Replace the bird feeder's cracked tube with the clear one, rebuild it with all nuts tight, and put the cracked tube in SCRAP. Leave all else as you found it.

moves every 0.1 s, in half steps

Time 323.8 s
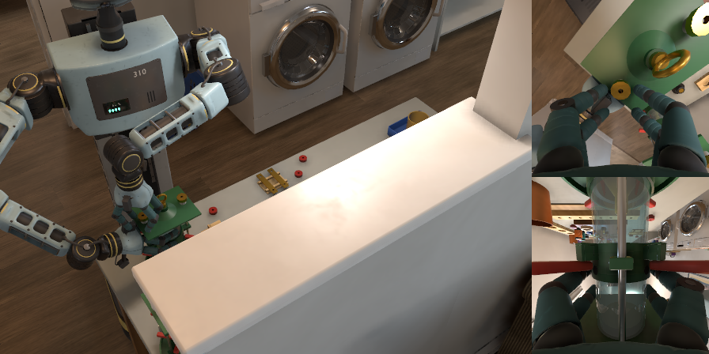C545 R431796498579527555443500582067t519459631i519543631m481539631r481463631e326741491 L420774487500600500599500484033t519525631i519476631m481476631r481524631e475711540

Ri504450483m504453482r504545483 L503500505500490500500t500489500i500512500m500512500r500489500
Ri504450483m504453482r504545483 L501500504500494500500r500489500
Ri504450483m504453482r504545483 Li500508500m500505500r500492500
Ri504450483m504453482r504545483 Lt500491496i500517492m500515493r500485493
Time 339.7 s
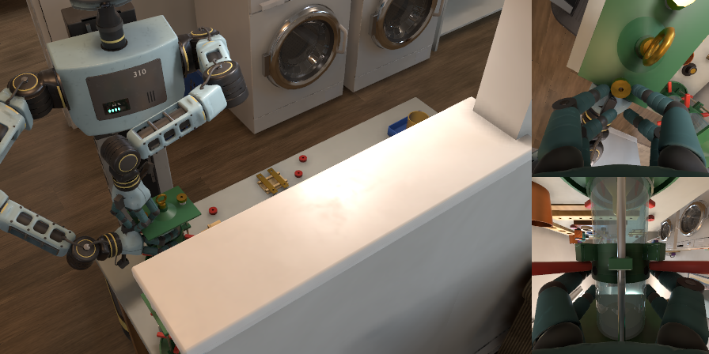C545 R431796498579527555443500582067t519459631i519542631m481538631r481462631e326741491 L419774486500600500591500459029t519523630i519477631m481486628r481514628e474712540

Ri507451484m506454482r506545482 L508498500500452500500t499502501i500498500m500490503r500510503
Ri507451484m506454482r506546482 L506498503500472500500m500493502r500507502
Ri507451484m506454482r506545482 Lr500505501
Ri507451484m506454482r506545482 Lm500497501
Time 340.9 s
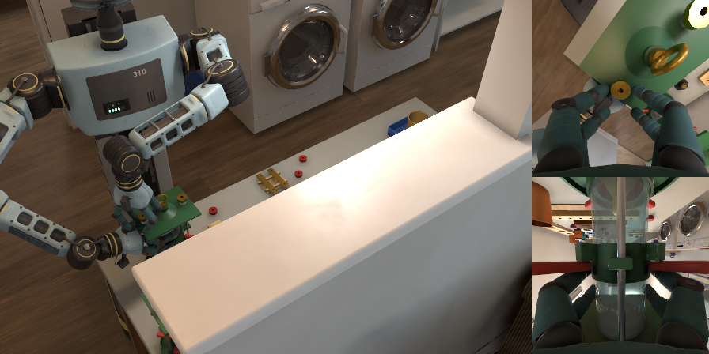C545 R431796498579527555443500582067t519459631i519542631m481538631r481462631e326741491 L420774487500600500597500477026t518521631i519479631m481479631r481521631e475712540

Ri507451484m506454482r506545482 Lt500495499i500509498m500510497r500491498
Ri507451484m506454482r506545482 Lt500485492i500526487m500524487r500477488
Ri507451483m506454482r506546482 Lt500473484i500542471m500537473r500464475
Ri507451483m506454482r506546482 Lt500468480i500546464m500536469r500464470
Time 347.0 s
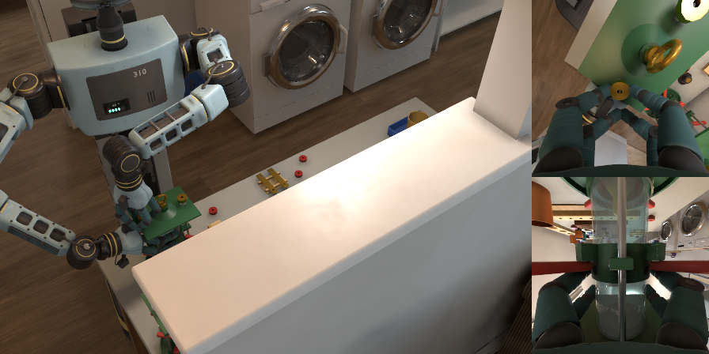C545 R431796498580527554444500583067t519459631i519542631m481538631r481462631e326741491 L419775487500600500593500464018t519516630i519482630m481497628r481506628e475712540

Ri507451483m507454482r507546482 L495498507498538500500
Ri507451483m507454482r507545482 L497498507500530500500
Ri507451484m507454483r507545482
Ri507451484m507454483r507545482
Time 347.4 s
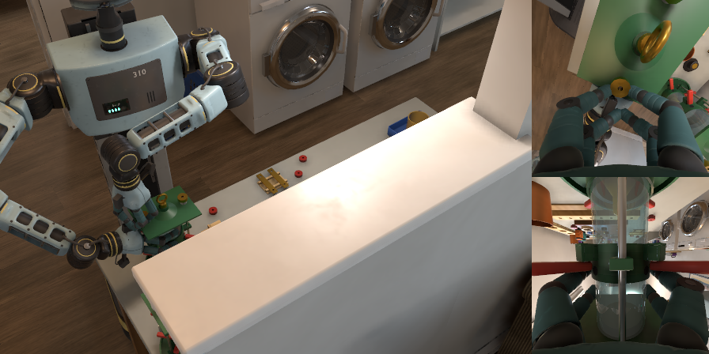C545 R432796498580527554444500583067t519459631i519542631m481538631r481462631e326741491 L418774487500600499586500449016t518515629i519484630m481497628r481506628e474713540

Ri507451483m507453482r507545482
Ri507451484m507453482r507545482
Ri507451484m507453482r507545482
Ri507451484m507453482r507545482 Lt501479490i500533481m500526481r500473481
Ri507451484m507453482r507545482 L506498509t500495498i500509497m500507497r500493497
Ri507451484m507453482r507545482 L506498511t500501500i500499500m500498500r500502500
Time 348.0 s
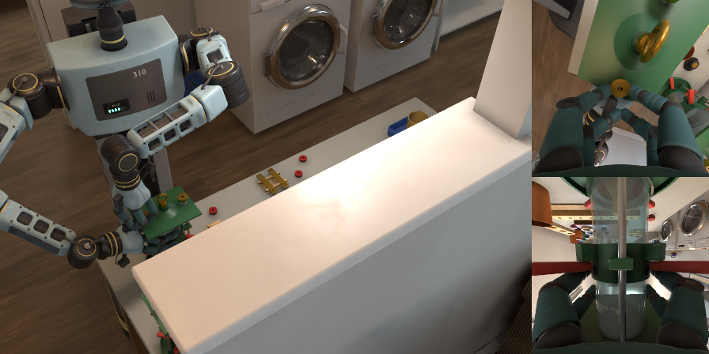C545 R432796498580527554444500583067t519459631i519542631m481539631r481462631e326741491 L418774487500600499586500448018t518517630i519482631m481495628r481507628e475713540

Ri507451484m507453482r507545482 Lt500503500i500497500m500497500r500503500
Ri507451484m507453482r507545482 L507500507500490500500t500506500i500495499m500491500r500509500
Ri507451484m507453482r507545482 L509500504500458500500t500508501i500494500m500486502r500512502
Ri507451484m507453482r507545482 L510500500500434500500t501508501i500494500m500486502r500512502
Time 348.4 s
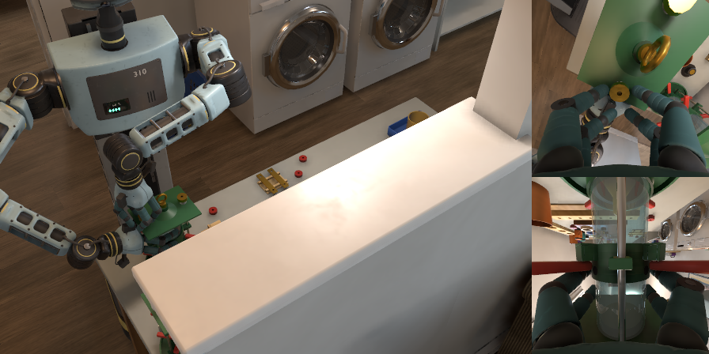C545 R431796498579527554443500582067t519459631i519542631m481538631r481462631e326741491 L420775488500600499591500459031t518524630i519476630m481485629r481516629e475712540

Ri507451484m507453482r507545482 L508498500500444500500t501502501i500499501m500489502r500509502
Ri507451484m507453482r507545482 L506498501500468500500r500506501
Ri507451484m507453482r507545482 Lm500496501
Ri507451484m507453482r507545482 Lt500499500
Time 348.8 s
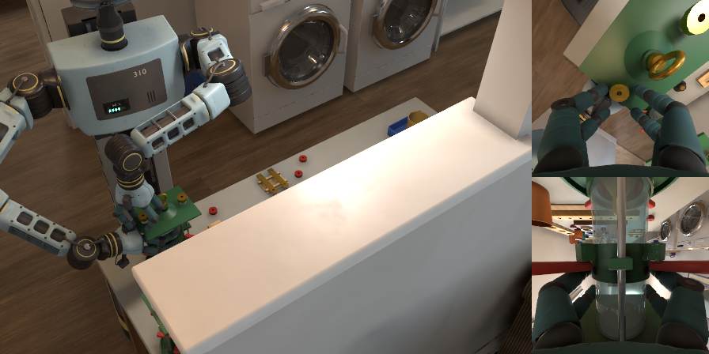C545 R431796498579527555443500582067t519459631i519542631m481538631r481462631e326741491 L421774487500600500598500478032t519525631i519476631m481477631r481523631e476712541

Ri507451484m507453482r507545482
Ri507451484m507453482r507545482
Ri507451484m507453482r507545482
Ri507451484m507453482r507545482
Ri507451484m507453482r507545482 L500498502500496500500
Ri507451484m507453482r507545482 L498498500500492500500t500498500i500503500m500502500r500498500
Ri507451484m507453482r507545482 Lt500488500i500512500m500511500r500489500
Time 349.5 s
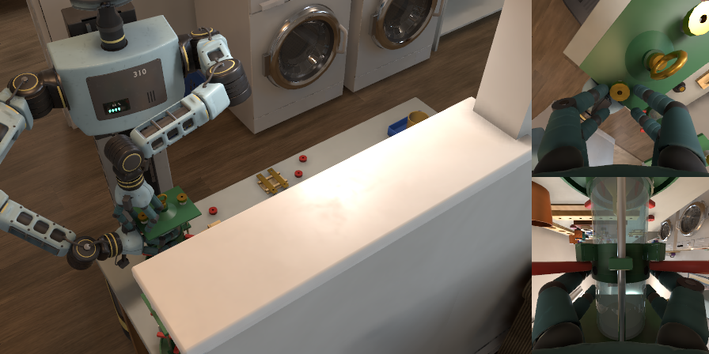C545 R431796498579527555443500582067t519459631i519542631m481538631r481462631e326741491 L420774487500600500598500481029t519523631i519478631m481477631r481522631e475712540

Ri507451484m507453482r507545482 Lm500511500
Ri507451484m507453482r507545482 Lt500495498i500509497m500509497r500492498
Ri507451484m507453482r507545482 L502498502t500485492i500527486m500523488r500478488
Ri507451484m507453482r507545482 Lt500473484i500542470m500536474r500464474
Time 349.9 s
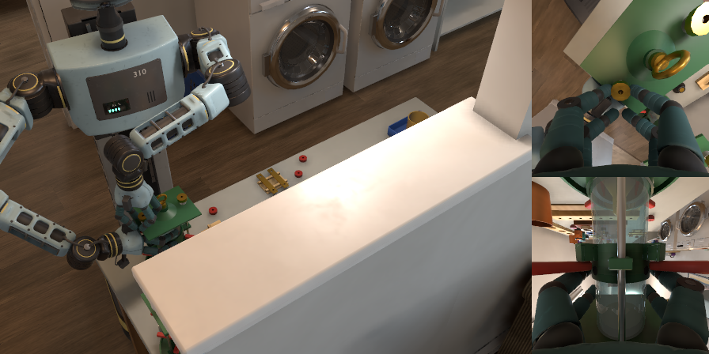C545 R431796498579527555443500582067t519459631i519542631m481538631r481462631e326741491 L420775487500600500598500482018t519517630i519483631m481494626r481506626e475712540

Ri507451484m507453482r507545482 L502498502t500468481i500546463m500536470r500463470
Ri507451484m507453482r507545482 Lm500531475r500469475
Ri507451484m507453482r507545482 Lt499468481i500547463m500532474r500468474
Ri507451484m507453482r507545482
Ri507451484m507453482r507545482
Ri507451484m507453482r507545482
Ri507451484m507453482r507545482
Rt499533493i507451484m507453482r507545482
Ri507451484m507453482r507545482
Ri507451483m507453482r507545482 L499496504500506498500
Ri507451483m507453482r507545482 L497496504500516498500
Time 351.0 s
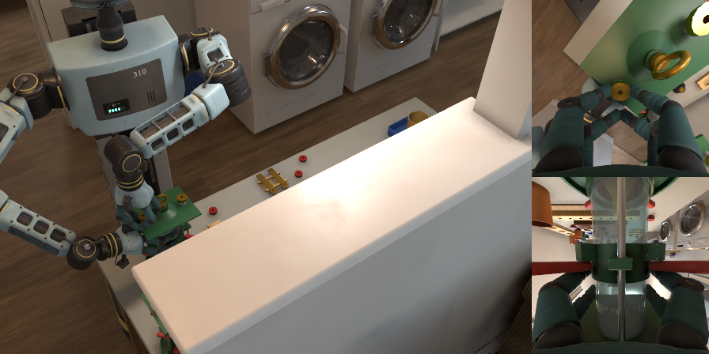C545 R431796498579527555443500582067t519459631i519542631m481538631r481462631e326741491 L420775487500600500598500482017t519516630i519483631m481496626r481505626e475712540

Ri507451484m507453482r507545482 L497498504500526500500
Ri507451483m507453482r507545482 L495498505500534500500
Ri507451483m507453482r507545482 L497498506500536500500
Ri507451483m507453482r507545482 L495496505500538500500
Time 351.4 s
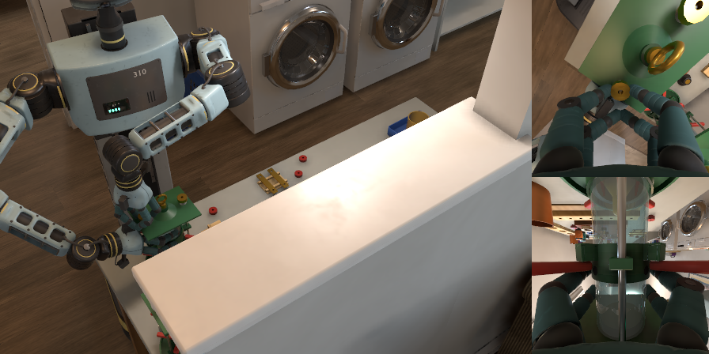C545 R431796498579527554444500583067t519459631i519542631m481538631r481462631e326741491 L419775487500600500594500466017t520517630i519483631m481496626r481505626e475712540

Ri507451483m507453482r507545482 L497496506500534500500
Ri507451483m507453482r507545482 L497496506498524500500
Ri507451484m507454482r507546482 L500498502
Ri507451483m507454482r507546482
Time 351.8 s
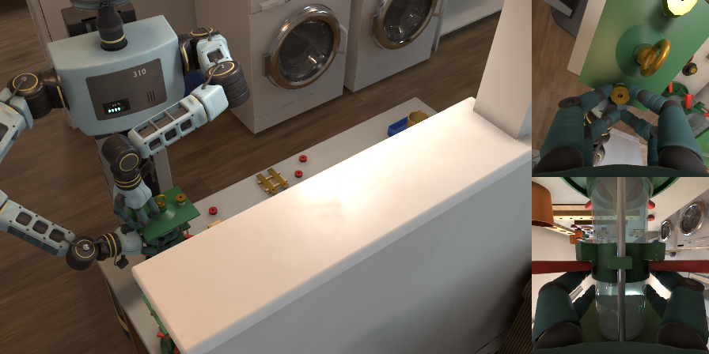C545 R431796498579527555443500582067t519459631i519542631m481538631r481462631e326741491 L419775488500600500588500453015t519515629i519484631m481496626r481505626e475713540

Ri507451483m507453482r507546482
Ri507451483m507454482r507546482 Lt499470482i500546461m500532473
Ri507451484m507454482r507546482 Lt500473485i500544467m500529477r500470477
Ri507451484m507454482r507546482 L500492500t500487494i500523489m500515491r500485491
Ri507451484m507454482r507546482 L500486500t500501500i500499500m500499500r500501500
Ri507451483m507454482r507546482 L500478502t500502500i500497500m500497500r500502500
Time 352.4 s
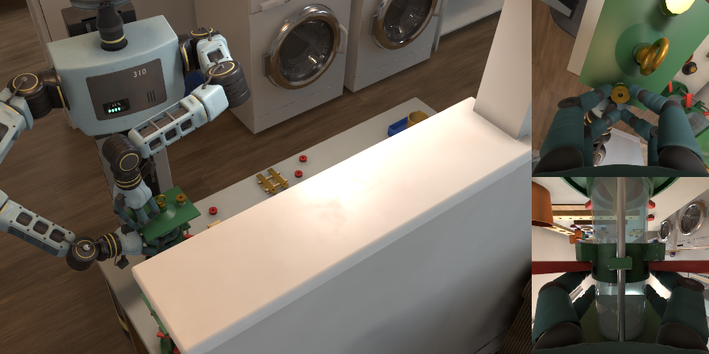C545 R431796498579527555443500582067t519459631i519542631m481538631r481462631e326741491 L419774487500600500588500452018t519517629i519483631m481495626r481506626e475712540

Ri507451484m507453482r507545482 L500472502t500504500i500496500m500496500r500504500
Ri507451484m507453482r507545482 L499472504t499507500i500494499m500489502r500511502
Ri507451484m507453482r507545482 L500478502500496498500t499507501i500494499m500486503r500513503
Ri507451484m507453482r507545482 L502484502500476500500t499504501i500496500m500487504r500513504
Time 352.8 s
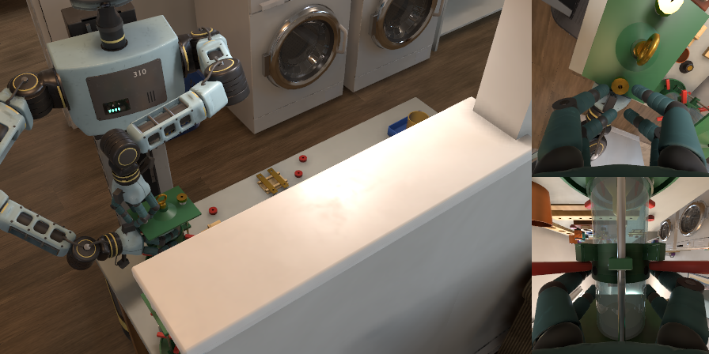C545 R431796498579527555443500582067t519459631i519542631m481538631r481462631e326741491 L419770487500600499588500452031t519524630i519477631m481486628r481515628e474711540

Ri507451484m507453482r507545482 L506486499500452500500t500501501m500490503r500509503
Ri507451484m507453482r507545482 L508490500500448500500r500506502
Ri507451484m507453482r507545482 L506494501500462500500
Ri507451484m507453482r507545482
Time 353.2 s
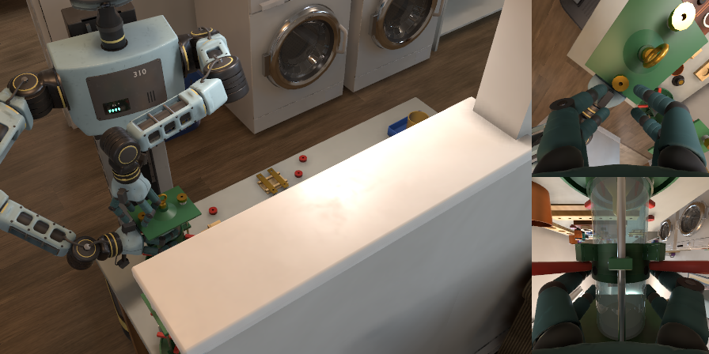C545 R431796498579527555443500582067t519459631i519542631m481538631r481462631e326741491 L420768487500600500597500476034t519525631i519475631m481476631r481524631e474709541

Ri507451484m507453482r507545482 Lm500499500
Ri507451484m507453482r507545482
Ri507451484m507453482r507545482
Ri507451484m507453482r507545482
Ri507451484m507453482r507545482
Ri507451484m507453482r507545482
Ri507451484m507453482r507545482
Ri507451484m507453482r507545482
Ri507451484m507453482r507545482
R500496502500500500500t499522497i503466493m503468492r503532492 L501492504
Rt500505500i501492500m501492499r501508499 L501474504
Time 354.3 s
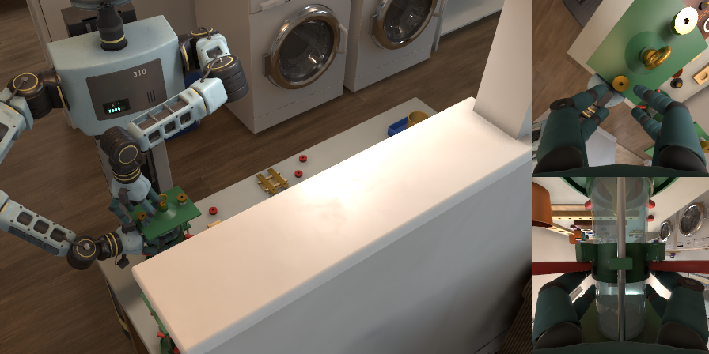C545 R431796498579528555443500582068t518459631i519543631m481539631r481462631e326741491 L420768487500600500598500478034t519525631i519475631m481476631r481524631e474709541

Rt500498500i500502500m500502500r500498500 L504454503t500509500i500492500m500491500r500509500
Rt500496500i500503500m500503500r500496500 L511430504t500521500i500480500m500479500r500521500
R499498504t500494500i500506500m500507500r500492500 L531420506t500531500i500469500m500469500r500531500
Rt500486500i500514500m500516500r500483500 L565434510t500525500i500474500m500474500r500526500
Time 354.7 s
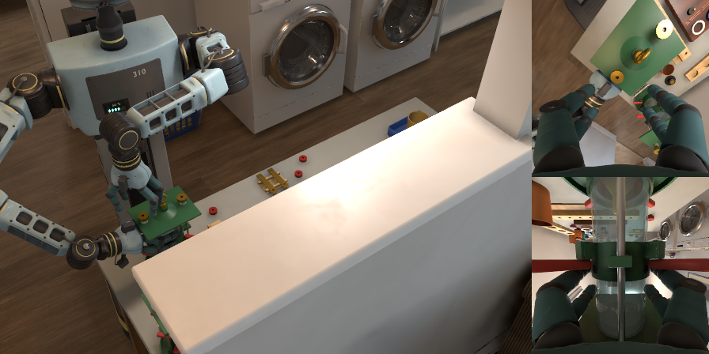C545 R431796498579527555443500582078t519453631i519547631m481544631r481456631e326740491 L422757487500600499598500478079t519549632i519453632m481454632r481546632e475705542

Rt500489500i500512500m500514500r500486500 L597454515
Rt500494500i500506500m500509500r500491500 L621472517
R500498500 L631478517
R493496497i500499500 L633482517
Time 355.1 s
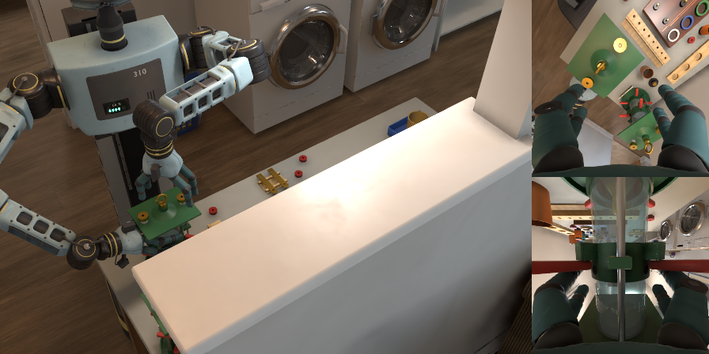C545 R431796498579527555443500582096t519444631i519556631m481555631r481445631e326741491 L443752489500600499598500478099t519558631i519443632m481443631r481557631e488703549

R480492488i500499500 L631482517e570498550
R462486476 L631482517e564498551
R448480465 L623482518
R439478460 L601486515
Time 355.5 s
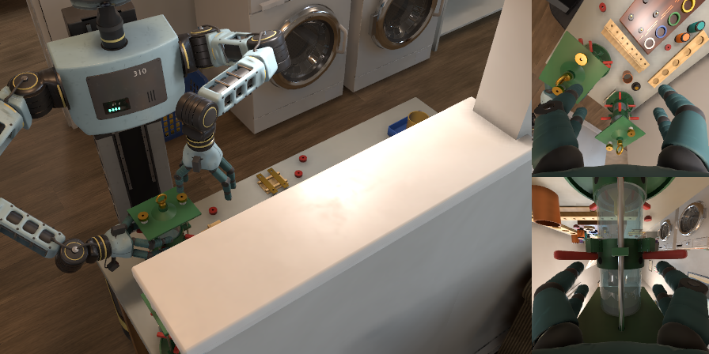C545 R425793493579528555443500582095t519444631i519555631m481556631r481445631e323739492 L464749491499600499598500478099t519558631i519443632m481443631r481557631e500703558

R435476457t500493500i500508500m500508500r500492500 L573490512
R433474455 L541494508
R431470454t500494500m500506500 L518498503
R433462455
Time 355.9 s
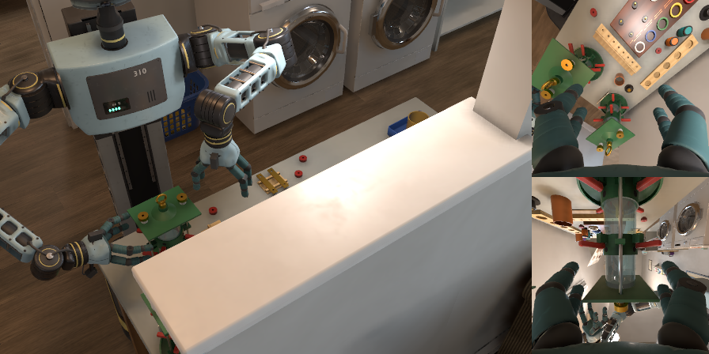C545 R413789486579528554443500582110t519437631i519563631m481563631r481437631e316736495 L472748492500600500598500478099t519558631i519443632m481443631r481557631e503703561

R437452457
R442448460
R448448465
R457456471
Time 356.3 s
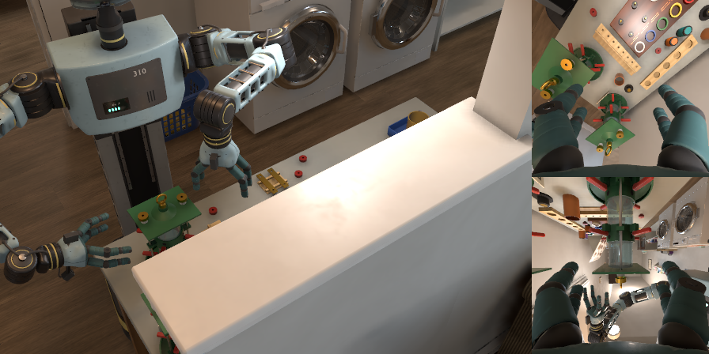C545 R403781478579528554443500582110t519437631i519563631m481563631r481437631e311733498 L471748492500600500598500478099t519558631i519443632m481443631r481557631e503703561

R467466479
R481480490
R493490497e505492495
hold
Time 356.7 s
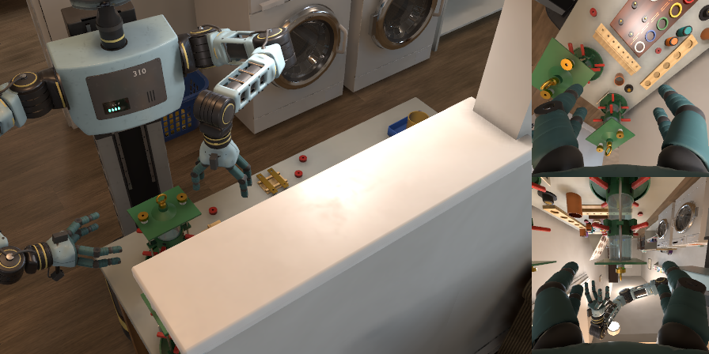C545 R399777476579527555443500582110t519437631i519563631m481563631r481437631e309732499 L471748492500600500598500478099t519558631i519443632m481443631r481557631e503703561

hold
hold
hold
hold
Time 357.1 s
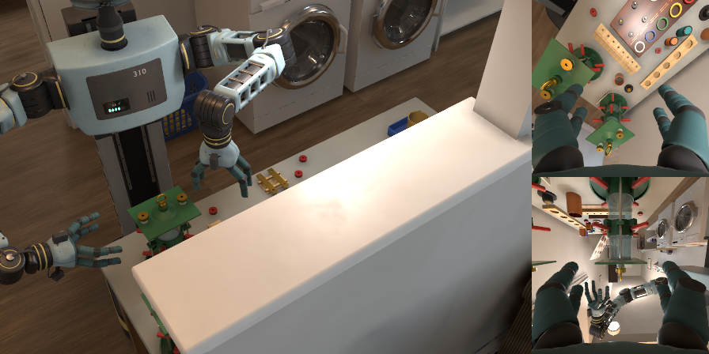C545 R400777476579527555443500582110t519437631i519563631m481563631r481437631e309731498 L471748492500600500598500478099t519558631i519443632m481443631r481557631e503703561

hold
hold
hold
hold
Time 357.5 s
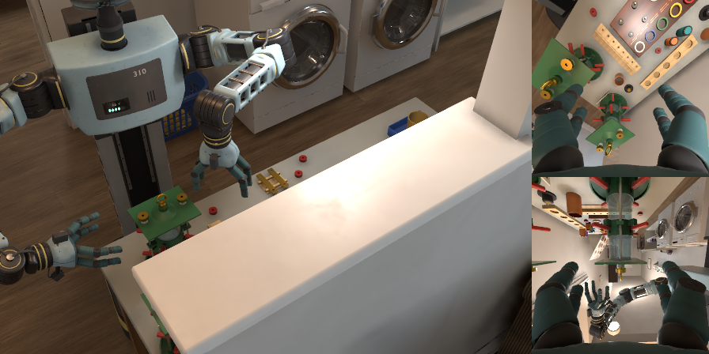C545 R400777476579527555443500582110t519437631i519563631m481563631r481437631e309731498 L471748492500600500598500478099t519558631i519443632m481443631r481557631e503703561

done
